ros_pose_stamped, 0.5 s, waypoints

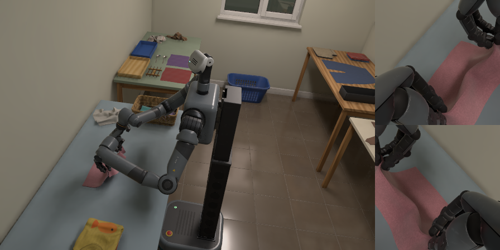R 493 94 925, -27 0 -96, 90 37 -25, 0, tips 16 39 124, 24 55 124, 6 55 126, -13 48 121. L 492 263 928, -26 -1 -97, -91 35 24, 0, tips 15 -37 124, 24 -52 125, 6 -55 124, -13 -48 121. Base. Camera -18 1423 2098, 7 -82 -57, -98 -15 9
right_pose: {position: {x: 0.4930, y: 0.0939, z: 0.9246}, orientation: {x: -0.557, y: -0.819, z: 0.078, w: 0.111}}
right_gripper: {position: 0.0000}
right_thumb: {thumb_x: 0.0163, thumb_y: 0.0385, thumb_z: 0.1242}
right_index: {index_x: 0.0242, index_y: 0.0553, index_z: 0.1241}
right_middle: {middle_x: 0.0056, middle_y: 0.0546, middle_z: 0.1265}
right_ring: {ring_x: -0.0126, ring_y: 0.0476, ring_z: 0.1213}
left_pose: {position: {x: 0.4920, y: 0.2632, z: 0.9282}, orientation: {x: 0.567, y: -0.814, z: -0.069, w: 0.110}}
left_gripper: {position: 0.0000}
left_thumb: {thumb_x: 0.0146, thumb_y: -0.0372, thumb_z: 0.1243}
left_index: {index_x: 0.0239, index_y: -0.0521, index_z: 0.1254}
left_middle: {middle_x: 0.0056, middle_y: -0.0555, middle_z: 0.1245}
left_ring: {ring_x: -0.0127, ring_y: -0.0480, ring_z: 0.1206}
base: {forward: 0.0000, left: 0.0000, turn_left: 0.000}

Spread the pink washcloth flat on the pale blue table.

right_pose: {position: {x: 0.4353, y: 0.0941, z: 0.8869}, orientation: {x: -0.545, y: -0.801, z: 0.140, w: 0.202}}
right_thumb: {thumb_x: 0.0205, thumb_y: 0.0702, thumb_z: 0.1097}
right_index: {index_x: 0.0227, index_y: 0.0406, index_z: 0.1180}
right_middle: {middle_x: 0.0056, middle_y: 0.0404, middle_z: 0.1194}
right_ring: {ring_x: -0.0132, ring_y: 0.0483, ring_z: 0.1212}
left_pose: {position: {x: 0.4344, y: 0.2630, z: 0.8901}, orientation: {x: 0.555, y: -0.796, z: -0.131, w: 0.200}}
left_thumb: {thumb_x: 0.0206, thumb_y: -0.0701, thumb_z: 0.1090}
left_index: {index_x: 0.0222, index_y: -0.0329, index_z: 0.1171}
left_middle: {middle_x: 0.0056, middle_y: -0.0464, middle_z: 0.1204}
left_ring: {ring_x: -0.0129, ring_y: -0.0472, ring_z: 0.1211}
base: {forward: -0.0001, left: 0.0000, turn_left: 0.000}
